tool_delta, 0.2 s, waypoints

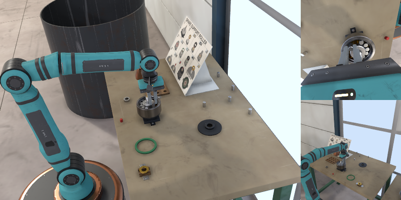R -81 950 1300, 0 100 0, -98 0 -20, 14. Base. Camera 1063, -6 59 81, 100 10 0

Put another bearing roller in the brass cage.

R500500509500500500486 B500500500
